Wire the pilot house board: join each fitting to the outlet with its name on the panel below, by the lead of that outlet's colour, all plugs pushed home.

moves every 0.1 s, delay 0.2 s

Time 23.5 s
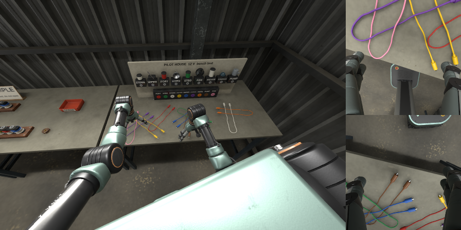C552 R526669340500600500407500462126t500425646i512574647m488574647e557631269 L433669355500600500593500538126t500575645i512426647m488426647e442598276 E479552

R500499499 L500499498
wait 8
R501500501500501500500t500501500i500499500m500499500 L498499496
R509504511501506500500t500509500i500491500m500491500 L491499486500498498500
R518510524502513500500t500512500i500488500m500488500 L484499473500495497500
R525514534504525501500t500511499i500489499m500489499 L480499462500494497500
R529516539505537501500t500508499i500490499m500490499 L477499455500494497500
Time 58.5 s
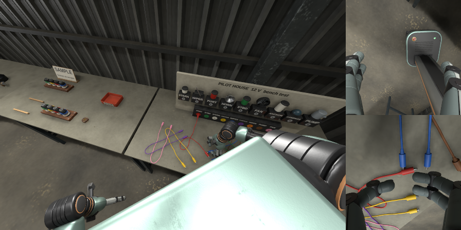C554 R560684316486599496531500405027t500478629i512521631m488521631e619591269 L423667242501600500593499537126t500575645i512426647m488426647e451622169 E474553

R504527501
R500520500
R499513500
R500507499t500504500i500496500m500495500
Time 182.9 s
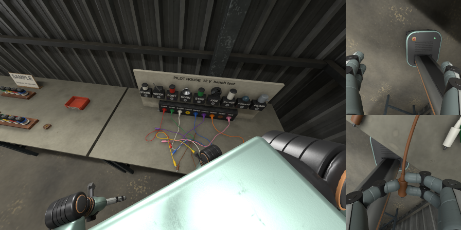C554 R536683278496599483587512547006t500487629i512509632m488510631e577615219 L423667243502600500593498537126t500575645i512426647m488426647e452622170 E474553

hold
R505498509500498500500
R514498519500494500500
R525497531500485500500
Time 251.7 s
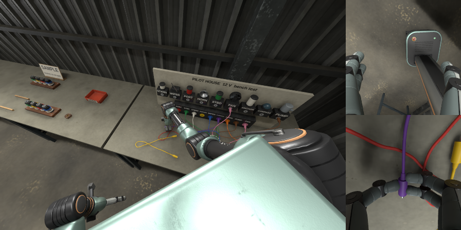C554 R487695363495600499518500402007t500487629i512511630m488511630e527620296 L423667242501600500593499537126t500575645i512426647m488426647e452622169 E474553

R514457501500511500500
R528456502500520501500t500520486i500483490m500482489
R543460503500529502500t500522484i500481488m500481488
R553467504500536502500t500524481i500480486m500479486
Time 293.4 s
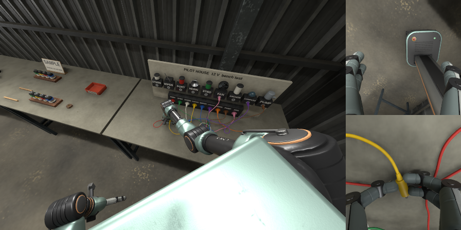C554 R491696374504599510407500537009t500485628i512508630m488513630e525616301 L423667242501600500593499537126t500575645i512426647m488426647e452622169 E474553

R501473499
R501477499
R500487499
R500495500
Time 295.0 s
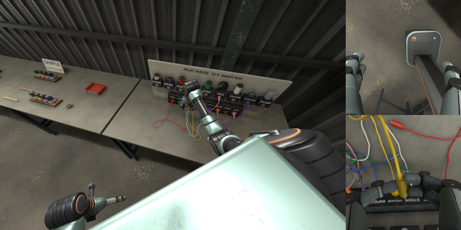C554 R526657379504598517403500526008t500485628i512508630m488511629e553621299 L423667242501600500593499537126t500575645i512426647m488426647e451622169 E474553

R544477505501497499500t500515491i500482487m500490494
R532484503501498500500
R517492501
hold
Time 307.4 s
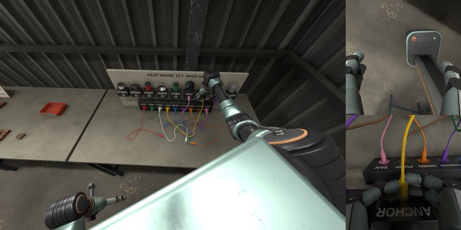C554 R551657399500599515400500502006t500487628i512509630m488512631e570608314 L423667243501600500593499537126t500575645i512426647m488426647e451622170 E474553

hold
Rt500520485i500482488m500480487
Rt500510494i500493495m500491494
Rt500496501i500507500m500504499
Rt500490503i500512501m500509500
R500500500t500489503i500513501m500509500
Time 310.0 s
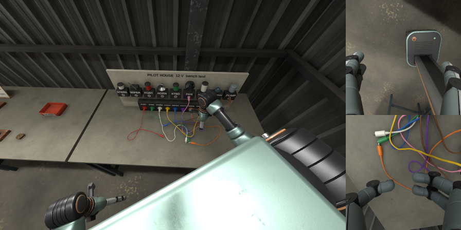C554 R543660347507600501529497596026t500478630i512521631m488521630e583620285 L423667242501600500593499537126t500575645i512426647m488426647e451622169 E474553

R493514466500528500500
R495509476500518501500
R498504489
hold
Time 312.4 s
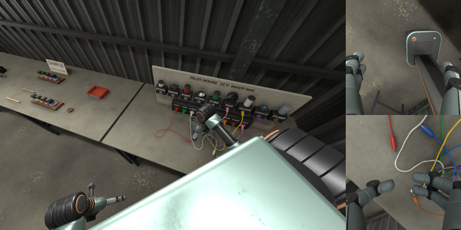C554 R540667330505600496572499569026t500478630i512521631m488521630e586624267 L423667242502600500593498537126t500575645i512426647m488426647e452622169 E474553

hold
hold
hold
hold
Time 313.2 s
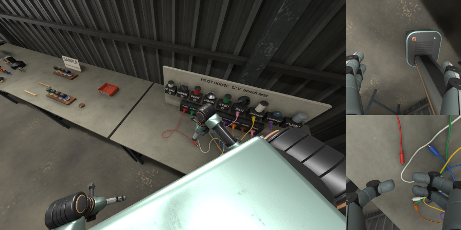C554 R539667331505600496572499569026t500478630i512521631m488521630e583624270 L423667242501600500593499537126t500575645i512426647m488426647e451622169 E474553

hold
R500508499
R499518500499500499500
R498527501498500498500
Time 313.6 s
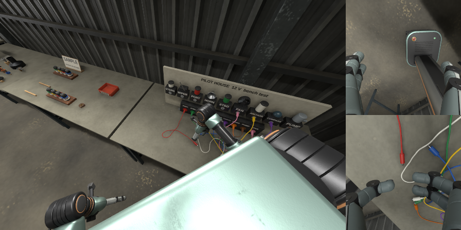C554 R539668331505600496572499569026t500478630i512521631m488521630e583624270 L423667242501600500593499537126t500575645i512426647m488426647e451622169 E474553

R497533501497500497500
R498536501496499497500
R498537501497499497500
R499536501498500498500
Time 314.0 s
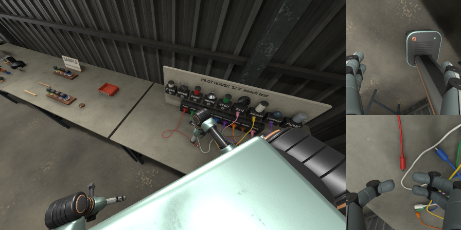C554 R538680331508599492572500570026t500478630i512521631m488521630e576627268 L423667242501600500593499537126t500575645i512426647m488426647e451622169 E474553

R499532501498500499500
R500525500
R500518499
R500511499
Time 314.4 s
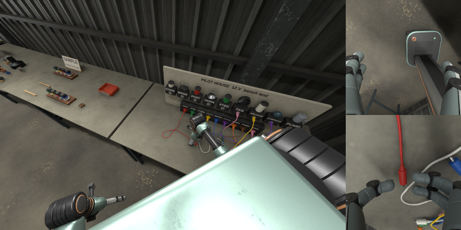C554 R538695332511599488571501570026t500478630i512521631m488521630e568629268 L423667242501600500593499537126t500575645i512426647m488426647e451622169 E474553

R500506499
R500502499
hold
R500500499t500504500i500496500m500496500
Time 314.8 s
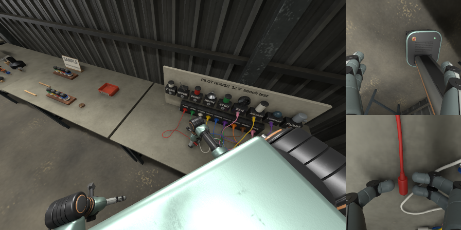C554 R538700332511599488571501570026t500478630i512521630m488521630e566630268 L423667242501600500593499537126t500575645i512426647m488426647e451622169 E474553

Ri500495500m500495500
Rt500504500i500495500m500495500
Rt500503500i500495500m500495500
Rt500503500i500496500m500495500
Rt500503500i500496501m500495500
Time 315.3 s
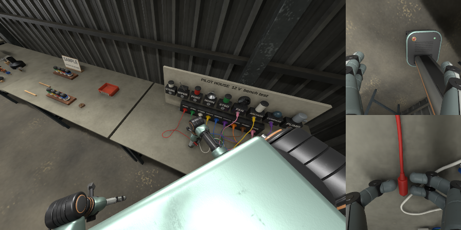C554 R538700332511599488571500570018t500482630i512517630m488517631e566630268 L423667242501600500593499537126t500575645i512426647m488426647e451622169 E474553

Rt500504500i500496501m500495500
Rt500500499i500500501m500499500
Rt500509494i500493496m500493496
Rt500518486i500486490m500486490
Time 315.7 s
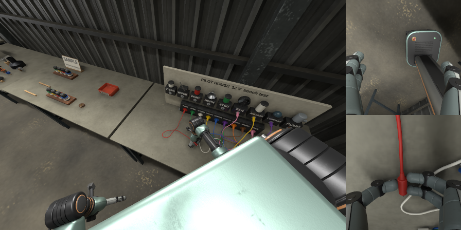C554 R538700332511599488571501570011t500484630i512513631m488512631e566630268 L423667242501600500593499537126t500575645i512426647m488426647e451622169 E474553

R500499500t500523481i500481486m500481486
R500495500t500521483i500482488
R500491500t500522485i500482490m500481489
R500485499t500518487i500484492m500483490
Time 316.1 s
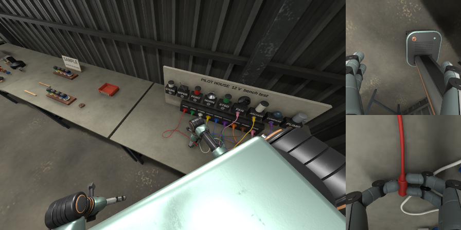C554 R538700331511599488571501570008t500486628i512511629m488511630e566630268 L423667242501600500593499537126t500575645i512426647m488426647e451622169 E474553

R501480499t500516490i500486494m500485492
R501475499i500486492m500485491
R501471499t500516489
R500473499
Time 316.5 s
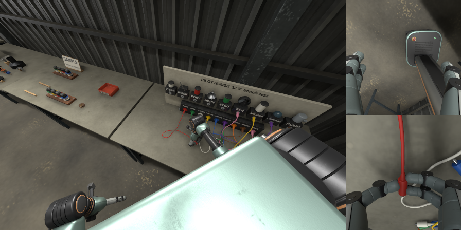C554 R538694332510599489571501570008t500487629i512511630m488511630e568629268 L423667242501600500593499537126t500575645i512426647m488426647e451622169 E474553

R500478499
R500487500
hold
hold
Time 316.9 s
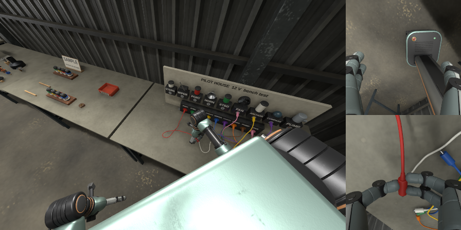C554 R538683332511599489571500570008t500486629i512511630m488511630e570629269 L423667242501600500593499537126t500575645i512426647m488426647e451622169 E474553

hold
hold
R500484499501500500500
R500469500502498500500
R499460508506485502500
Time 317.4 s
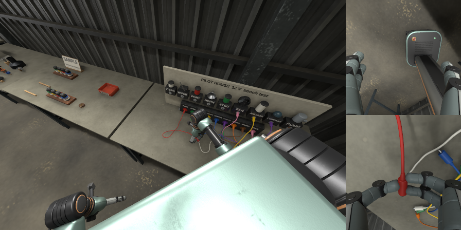C554 R538682332511599488571501570008t500486629i512511630m488511630e571629269 L423667242501600500593499537126t500575645i512426647m488426647e451622169 E474553

R497458517510471504500
R496464524510464502500t500517489i500485491m500484490
R495472530507461499500t500519486i500483489m500482488
R494478532505460496500t500522484i500481488m500481487
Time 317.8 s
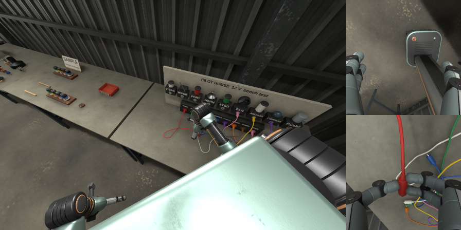C554 R537667336509600499555496583008t500486629i512511630m488511630e575627272 L423667242501600500593499537126t500575645i512426647m488426647e451622169 E474553

R494481531504459494500t500522483i500480487m500480486
R494482530503459493500
R495483529502459493500
R495483529500459493500
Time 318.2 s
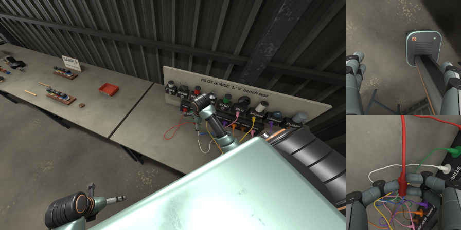C554 R535657349509599513500487599007t500487629i512511630m488510630e571626280 L423667242501600500593499537126t500575645i512426647m488426647e451622169 E474553

R495483530499460493500
R494485534497460493500
R494489537496460494500
R496500539495462495500
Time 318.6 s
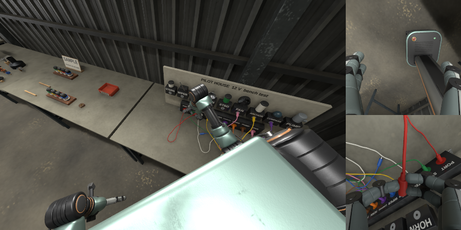C554 R532650362510598519443490581007t500487629i512511630m488510630e565625290 L423667242501600500593499537126t500575645i512426647m488426647e451622169 E474553

R499512538496467496500
R503520530498478498500
R506520519500491500500
R505512508
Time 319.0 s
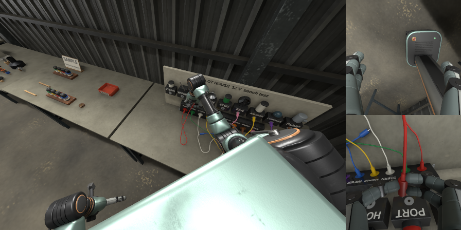C554 R530650379507598517408500540007t500487629i512511630m488510630e560619302 L423667242501600500593499537126t500575645i512426647m488426647e451622169 E474553

R502503501
Rt500521485i500482488
Rt500518488i500484490m500483489
Rt500516490i500486491m500485490
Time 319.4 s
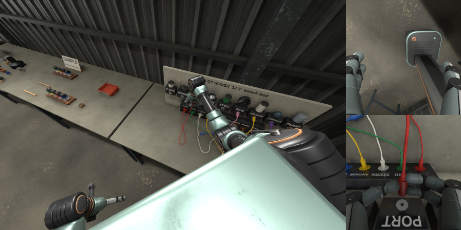C554 R532656384506598517405500532007t500487629i512511630m488510630e559618304 L423667242501600500593499537126t500575645i512426647m488426647e451622169 E474553

hold
hold
hold
hold
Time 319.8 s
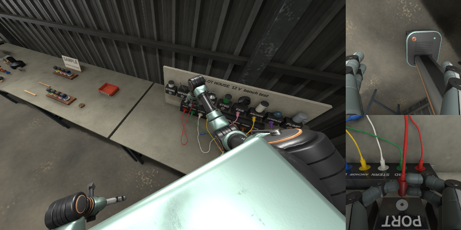C554 R532656384506598517405500532007t500486629i512511630m488510630e559618304 L423667242501600500593499537126t500575645i512426647m488426647e451622169 E474553

hold
hold
hold
hold
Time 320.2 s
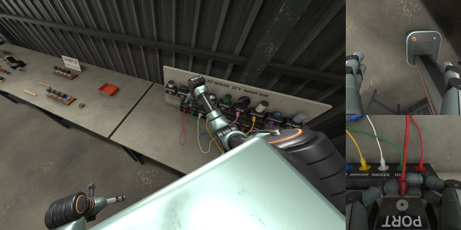C554 R532656384506598517405500532007t500486629i512511630m488510630e559618304 L423667242501600500593499537126t500575645i512426647m488426647e451622169 E474553

hold
hold
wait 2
R503499504498497500500
R506499510497495501500
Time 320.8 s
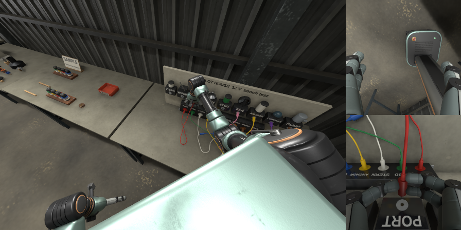C554 R532656384506598517405500532007t500486629i512511630m488510630e559618304 L423667242501600500593499537126t500575645i512426647m488426647e451622169 E474553

R506499511498496501500
R504499509
R503498507
R503497507
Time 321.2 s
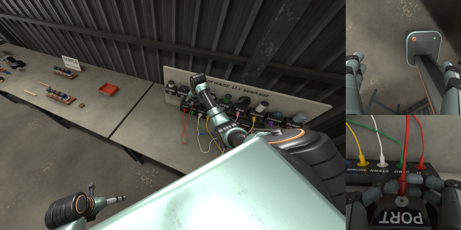C554 R533656388504599514404500527007t500486629i512511630m488510630e560616307 L423667242501600500593499537126t500575645i512426647m488426647e451622169 E474553

R504498506
R504498507
R505498509t500518488i500484490m500483488
R505498511t500520486i500482488m500482487
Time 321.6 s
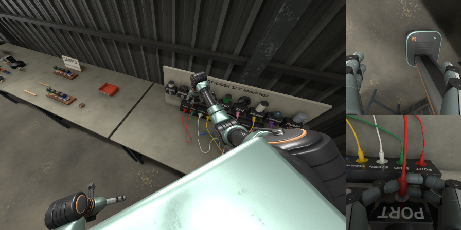C554 R535656391504599514404500527007t500486629i512511630m488510630e559614310 L423667242501600500593499537126t500575645i512426647m488426647e451622169 E474553

R506498512t500522483i500480486m500480485
R506498512t500523482i500481488m500481487
R506498512
hold
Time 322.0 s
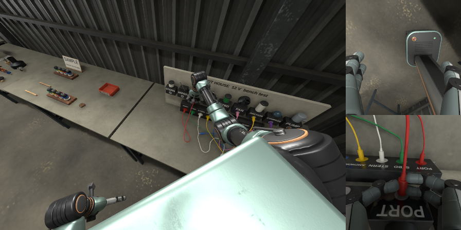C554 R536656394504599514404500527007t500486629i512511629m488510630e559613313 L423667243502600501593498537126t500575645i512426647m488426647e452622171 E474553

R503498505
R502498502
R501499500
R500499499
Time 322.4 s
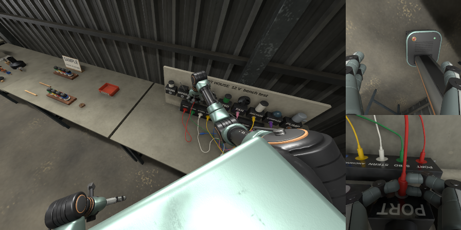C554 R536656394504599514404500527007t500487629i512511630m488510630e559613312 L423667243501600500593498537126t500575645i512426647m488426647e452622170 E474553

R500499498
hold
Rt500521483i500482488m500481487
Rt500519486i500484490m500484489
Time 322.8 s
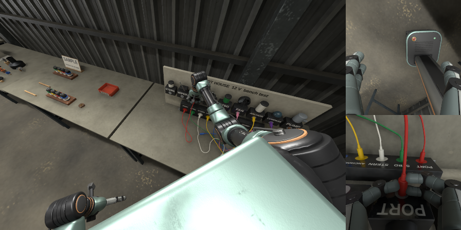C554 R535656392504599515404500527007t500487629i512511630m488510630e559614310 L423667242501600500593499537126t500575645i512426647m488426647e451622169 E474553

Rt500516488i500486492m500486491
hold
hold
R500499498
hold
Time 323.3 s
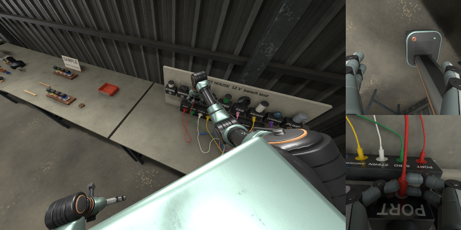C554 R535656392504599515404500527007t500487629i512511630m488510630e559614310 L423667242501600500593499537126t500575645i512426647m488426647e451622169 E474553

hold
Rt500509495i500493497m500492496
Rt500500501i500499500m500499500
Rt500498500i500501500m500501500
Rt500497500i500502500m500503500
Rt500497499i500503500m500504500
Rt500493500i500508500m500509500
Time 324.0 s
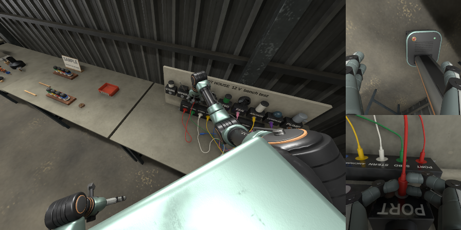C554 R535656392504599515404500527010t500485630i512512631m488511631e559614310 L423667242501600500593499537126t500575645i512426647m488426647e451622169 E474553

Rt500494500i500508500m500509500
Rt500497500m500506500
Rm500502500
hold
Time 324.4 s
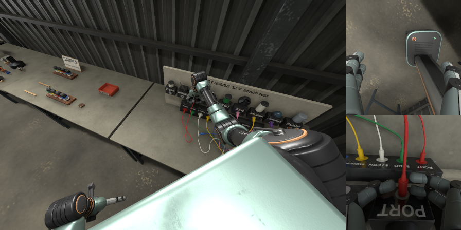C554 R535656392504599515404500527023t500479629i512519630m488519631e559614310 L423667242501600500593499537126t500575645i512426647m488426647e451622169 E474553

R498492495
R495479487500499500500
R495473476500489500500
R498476465500473500500
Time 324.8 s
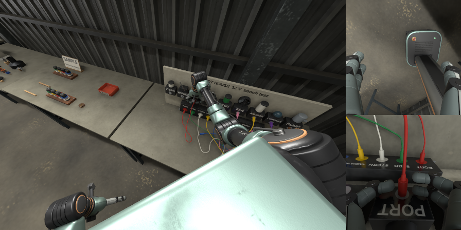C554 R535655392504599515404500527026t500478629i512521630m488521631e559614310 L423667242501600500593499537126t500575645i512426647m488426647e451622169 E474553

R505485460500462500500
R514493463499458500500
R519498468499457500500
R520500471499457500500
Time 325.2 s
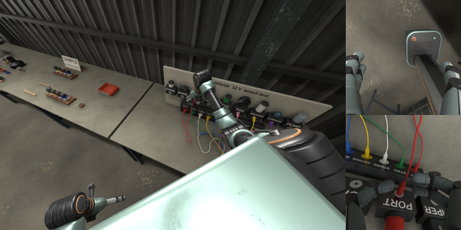C554 R535646379500599516400501494026t500478629i512521630m488521631e570616303 L423667242501600500593499537126t500575645i512426647m488426647e452622169 E474553

R518502472499457500500
R517504472499458500500
R517508471499458501500
R517511471499457501500
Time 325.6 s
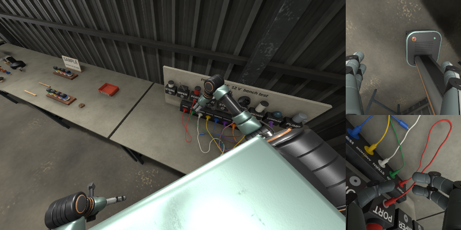C554 R542646366491599512424501436026t500478629i512521630m488521631e591610297 L423667242501600500593499537126t500575645i512426647m488426647e451622169 E474553

R516519474500457500500
R513530479500458500500
R508541486500467500500
R504550493500481500500
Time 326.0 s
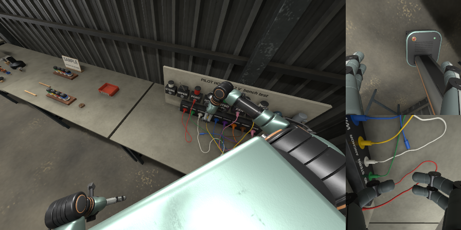C554 R549652355486599504476500403026t500478629i512521630m488521631e608596292 L423667242501600500593499537126t500575645i512426647m488426647e451622169 E474553

R501549496500492500500
R499539498
R499524499
R500510499
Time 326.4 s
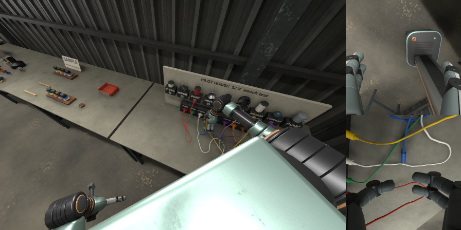C554 R552672351485599498509500400026t500478629i512521630m488521631e602607284 L423667242501600500593499537126t500575645i512426647m488426647e451622169 E474553

hold
R500499499
hold
R500505499500500498500
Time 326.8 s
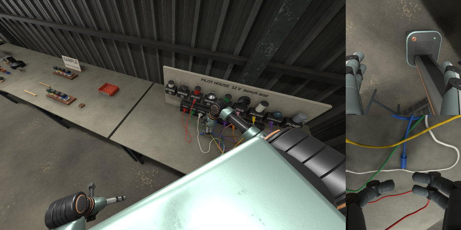C554 R552679351485599499509500400026t500478629i512521630m488521631e598611282 L423667242501600500593499537126t500575645i512426647m488426647e451622169 E474553

R502515499500502496500
R503527498501505493500
R503535498501506491500
R502533498500505492500
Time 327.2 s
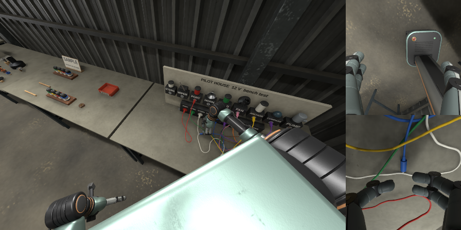C554 R553683351489599499507500400026t500478629i512521630m488521631e596614282 L423667242501600500593499537126t500575645i512426647m488426647e451622169 E474553

R501527499500503495500
R500519499
R500511499
R500505499
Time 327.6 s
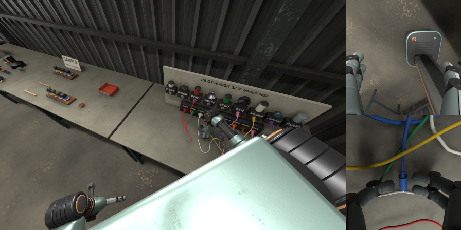C554 R554697350498600499501499400026t500478629i512521630m488521631e585621279 L423667242501600500593499537126t500575645i512426647m488426647e451622169 E474553

hold
R500499499
Rt500505500i500496500m500496500
Rt500506500i500495500m500495500
Ri500495500m500495500
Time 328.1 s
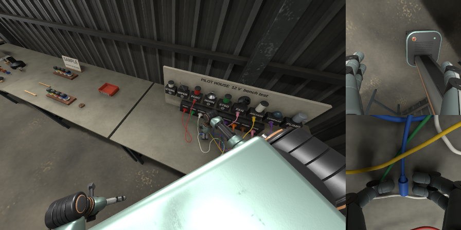C554 R554699351498600500501500400026t500478629i512521630m488521631e583622279 L423667242501600500593499537126t500575645i512426647m488426647e451622169 E474553

Rt500503500i500495500m500495500
Rt500502500i500495500m500495500
Rt500502500i500495500m500495500
Rt500501500i500495500m500495500
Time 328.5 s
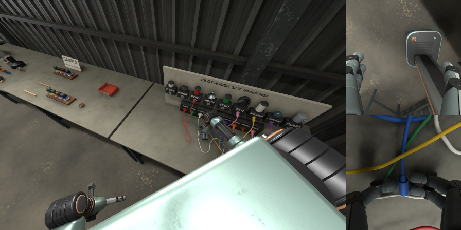C554 R554699350498600500501500400015t500484629i512516631m488515631e583622279 L423667242501600500593499537126t500575645i512426647m488426647e451622169 E474553

Rt500504498i500496498m500496498
Rt500514491i500488493m500488493
Rt500523483i500481488m500481487
R500499499t500524482i500480487m500479486
